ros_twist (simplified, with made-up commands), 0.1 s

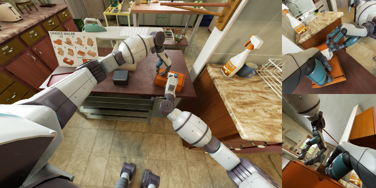R 724 -42 114, 90 -6 -44, 43 -7 90, 0, tips 22 46 152, 30 63 153, 6 65 153. L 777 54 98, -11 20 -97, -8 98 21, 12, tips 21 -42 153, 30 -74 155, 6 -74 154. Base. Head 18 55. Camera 178 22 625, 55 18 -82, 31 -95 0

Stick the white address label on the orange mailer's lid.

right_twist: {linear: {x: 0.000, y: 0.000, z: 0.000}, angular: {x: 0.00, y: 0.00, z: 0.00}}
right_gripper: {position: 0.000}
right_thumb: {thumb_x: 0.003, thumb_y: 0.015, thumb_z: -0.001}
right_index: {index_x: -0.006, index_y: -0.013, index_z: -0.004}
right_middle: {middle_x: 0.000, middle_y: 0.000, middle_z: 0.000}
left_twist: {linear: {x: -0.001, y: 0.001, z: -0.038}, angular: {x: 0.00, y: 0.00, z: 0.00}}
left_gripper: {position: 0.012}
left_thumb: {thumb_x: 0.000, thumb_y: 0.000, thumb_z: 0.000}
left_index: {index_x: 0.000, index_y: 0.000, index_z: 0.000}
left_middle: {middle_x: 0.000, middle_y: 0.000, middle_z: 0.000}
cmd_vel: {linear: {x: 0.000, y: 0.000}, angular: {z: 0.00}}
head: {pan: 0.00, tilt: 0.00}
